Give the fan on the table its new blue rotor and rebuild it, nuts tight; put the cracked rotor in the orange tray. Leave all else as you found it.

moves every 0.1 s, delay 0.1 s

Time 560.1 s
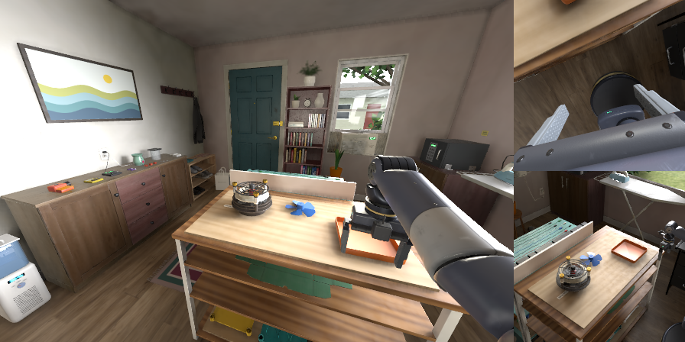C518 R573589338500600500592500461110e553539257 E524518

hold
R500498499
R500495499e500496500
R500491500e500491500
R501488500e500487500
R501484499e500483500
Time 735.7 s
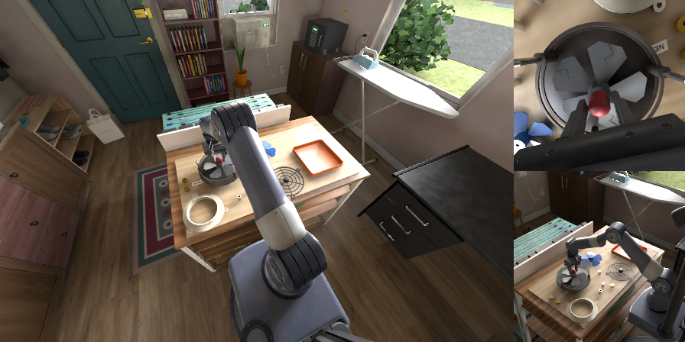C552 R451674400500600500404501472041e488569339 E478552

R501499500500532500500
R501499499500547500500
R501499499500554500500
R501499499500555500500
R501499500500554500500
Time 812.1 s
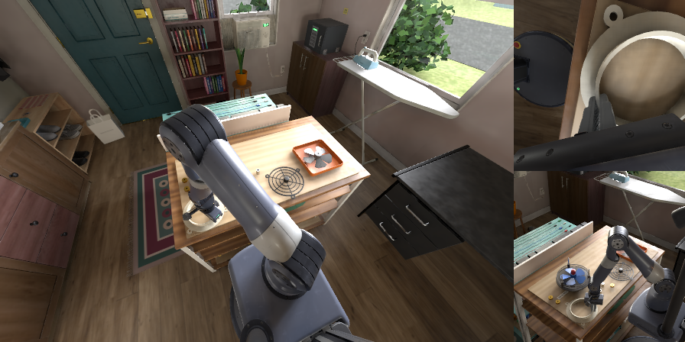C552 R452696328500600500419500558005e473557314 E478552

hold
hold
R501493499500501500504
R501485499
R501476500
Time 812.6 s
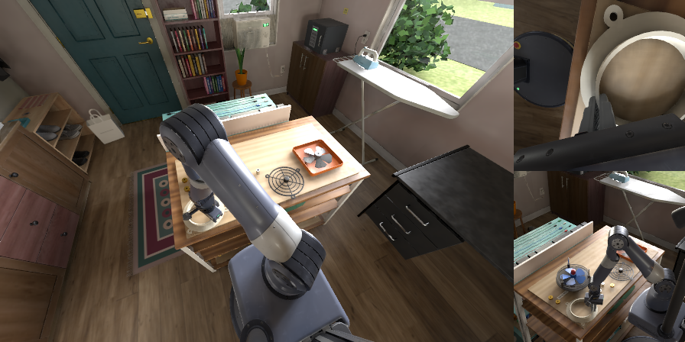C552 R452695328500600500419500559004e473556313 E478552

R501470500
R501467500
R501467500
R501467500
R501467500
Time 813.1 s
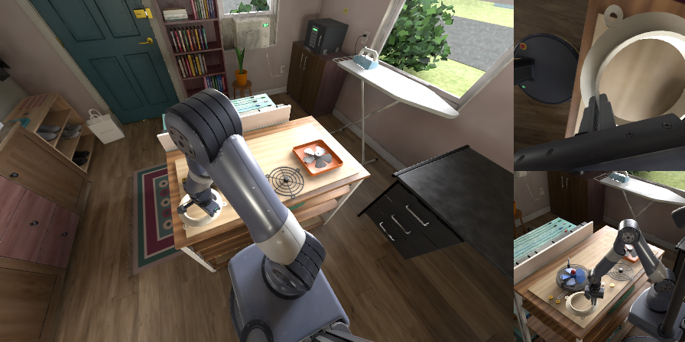C552 R452680328500600500419500559005e483545306 E478552

R501468500
R501467500
R501468500
R501468502
R501473511500504500500
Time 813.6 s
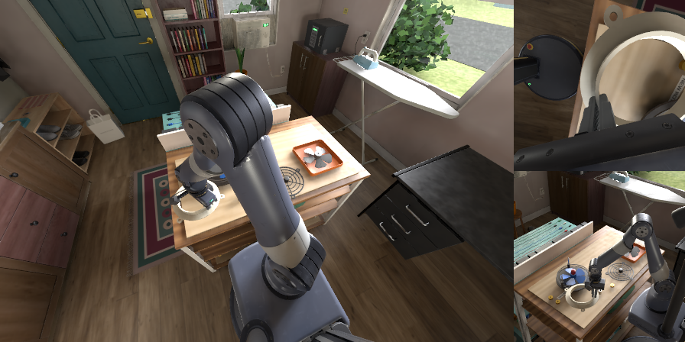C552 R452664328500600500419500559005e494537298 E478552

R502481522500509500500
R503489535500514500500
R504495546500518500500
R504499551500520500500
R504500553500521501500
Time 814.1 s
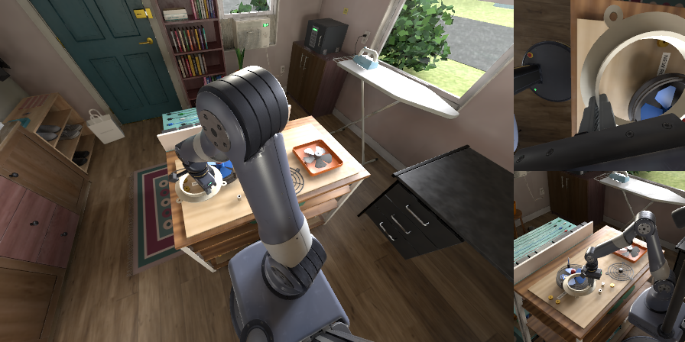C552 R452653343500600500432500574005e498536302 E478552

R504500552501521501500
R505499553501521500500
R504499550501519500500
R504500546501518500500
R503500533501514500500
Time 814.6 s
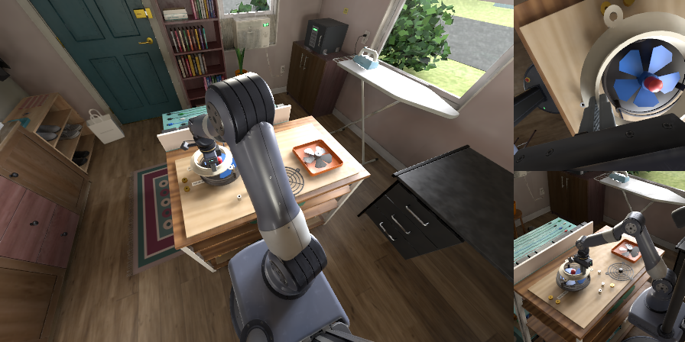C552 R454653372500600500466500594005e495545317 E478552

R502499521501509500500
R501499509
hold
hold
R501498499
hold
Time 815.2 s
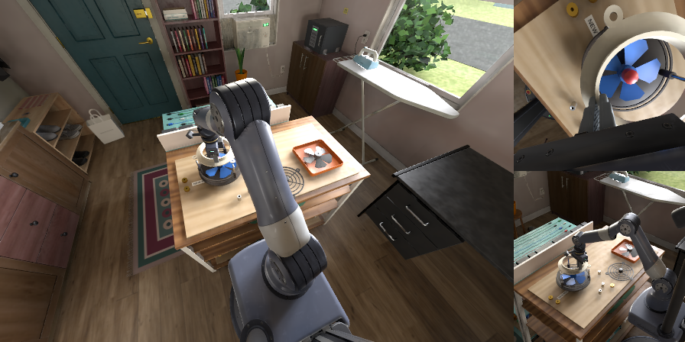C552 R454653382500600500480500598005e494549323 E478552

R501501499
R501505499
R501510499
R501514499
R501515499
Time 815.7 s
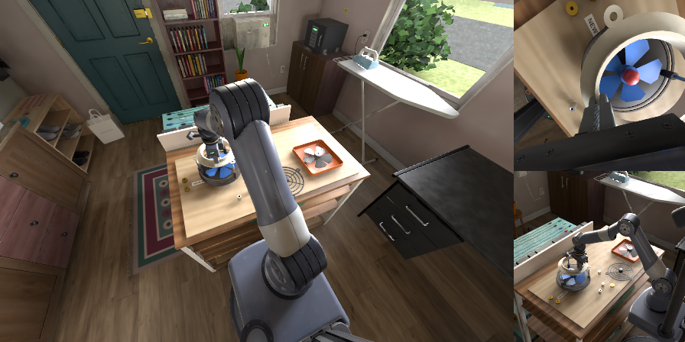C552 R454655382500600500480500598005e494550324 E478552

R501511500
R501506500
hold
hold
R501502499
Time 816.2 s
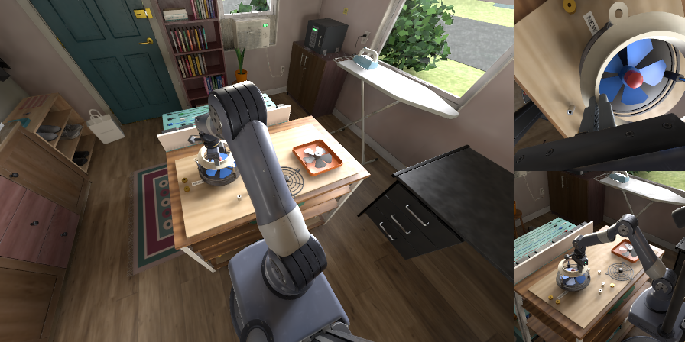C552 R454659382500600501480499598004e493551326 E478552

R501498499
R502495500499498500500
R503492500500496500500
R503493500501496500500
R503496500500497500500
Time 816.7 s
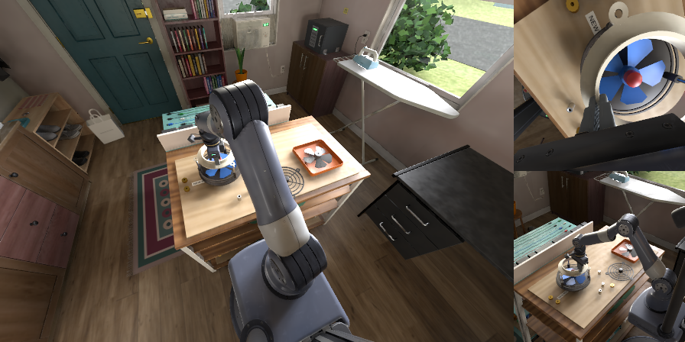C552 R455658382500600500476500597004e494551325 E478552

R502498500
hold
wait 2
R501500499
R501503499
R501506500
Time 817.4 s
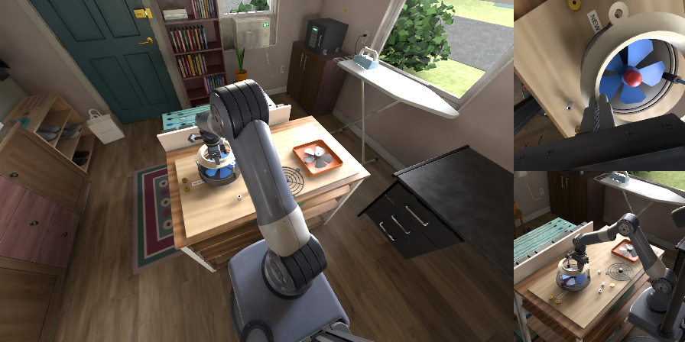C552 R455658382500600500474500597004e494550325 E478552

R501507500
R501506500501500501500
R501504499
R501502499
hold
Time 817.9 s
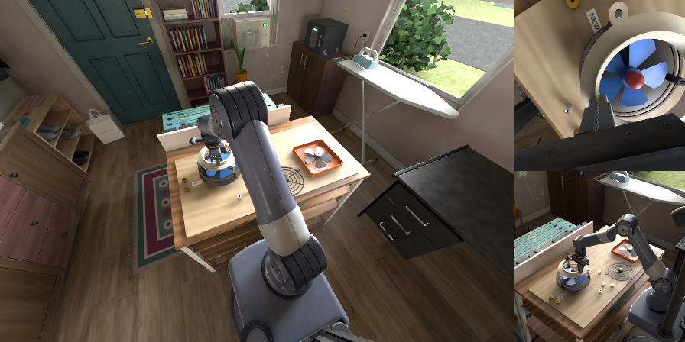C552 R455661382499600500474500597004e493551326 E478552

hold
hold
R501503499
R501507499
R501512500
R501516500
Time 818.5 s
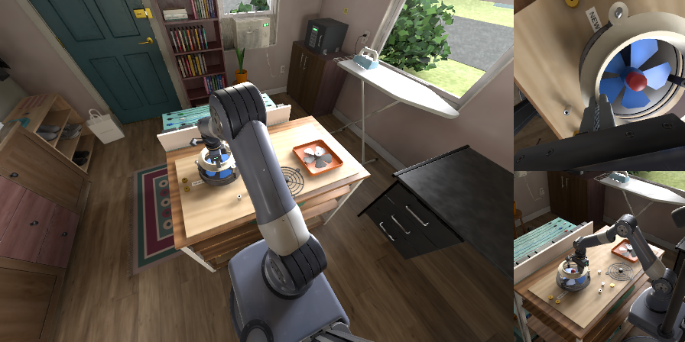C552 R455664382499600500474500597004e493552327 E478552

R501518499
R501518499
R501514500
R501510500
R501504499
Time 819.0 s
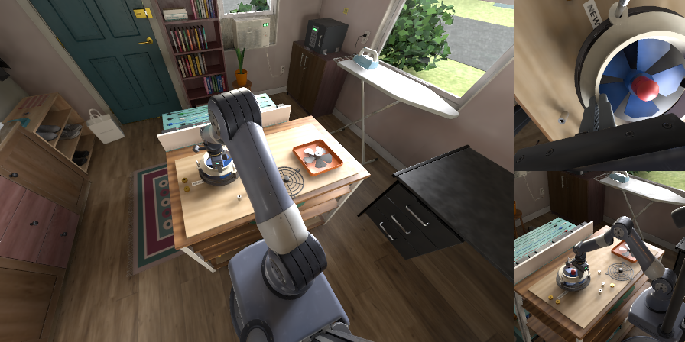C552 R455673382499600500474500597004e491557330 E478552

hold
R501500499
hold
R501500499500500500522
hold
hold
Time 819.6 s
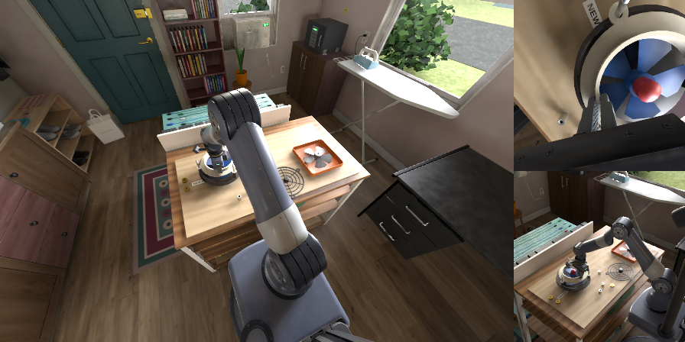C552 R455673382500600500474499597012e490557331 E478552

hold
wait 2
R501498500
R501490500
R501480499
R502469498500501500500
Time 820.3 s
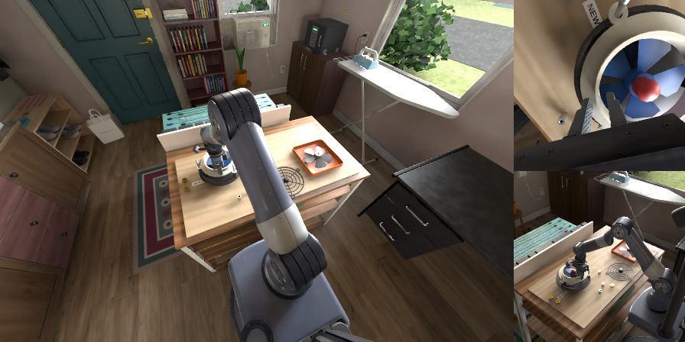C552 R455672382500600500474500597026e491557330 E478552

R504463496500504500509
R510467489500515500500
R518478480500527500500
R526489472500539500500
R531496467499547500500
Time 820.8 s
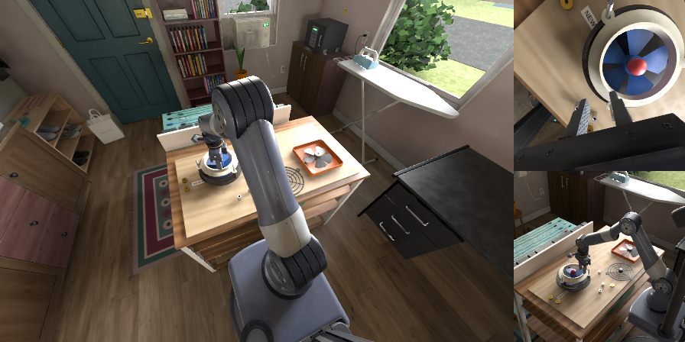C552 R459657378500600501496499600035e497547321 E478552

R533499464499550500500
R532500465500550500500
R528505469500544500500
R523512475499536500500
R514523485499521500500
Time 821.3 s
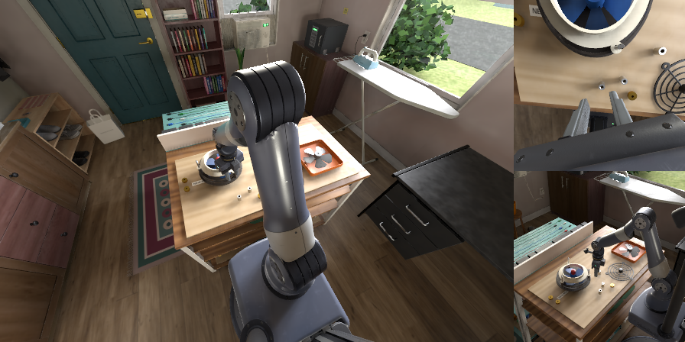C552 R474656362500600501569500572035e506537310 E478552

R507533493500510499500
R502538498
R500538500500501500500
R501537500
R501535499
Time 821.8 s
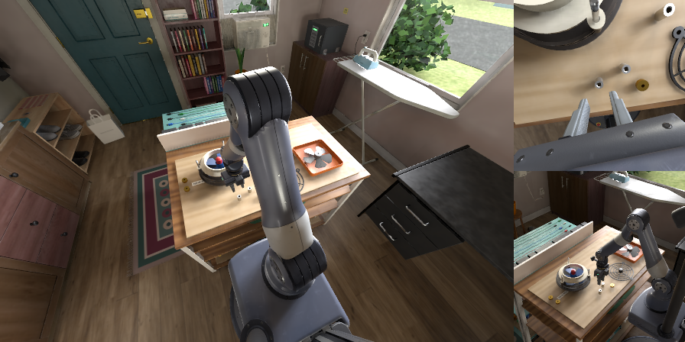C552 R479674356500600500587500550035e502543319 E478552

R501527499
R501515500
R501507500
hold
hold
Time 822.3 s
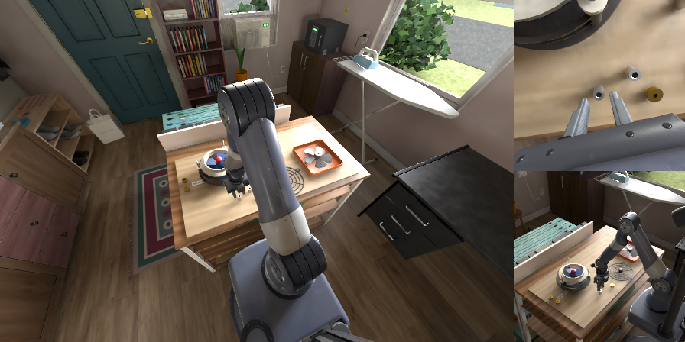C552 R480686356500600500587500550035e497551327 E478552

hold
R500503499
R500507500
R501511500
R501513500
R500511500
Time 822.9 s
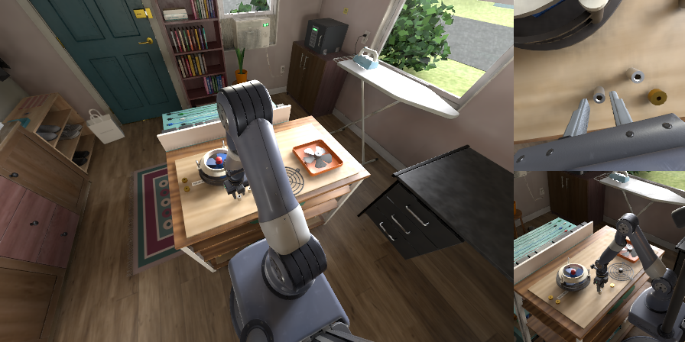C552 R480690356500600500587500550035e496553329 E478552

R501508499
hold
hold
hold
R500500500500500500496
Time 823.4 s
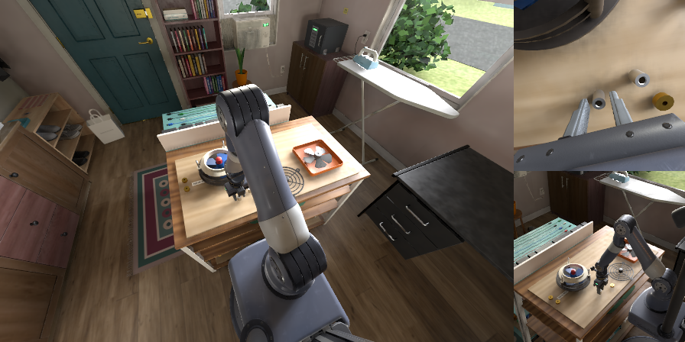C552 R480693356500600500587500550035e495555331 E478552

hold
R501499500500500500496
R501499499
R501499499500500500496
hold
